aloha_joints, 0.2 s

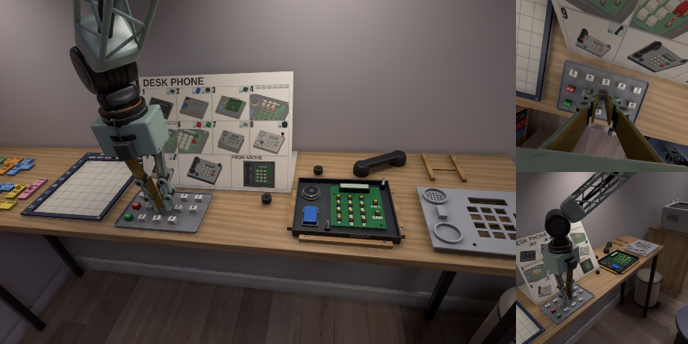R joints 34 65 62 0 53 49, 868 -565 36, 0 0 -100, -99 -12 0, 18. Torso joints 158. Camera 480 -83 520, 21 -77 -61, -98 -18 -11
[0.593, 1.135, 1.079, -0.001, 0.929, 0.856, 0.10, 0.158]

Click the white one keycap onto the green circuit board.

[0.593, 1.134, 1.079, -0.001, 0.929, 0.856, 0.00, 0.158]
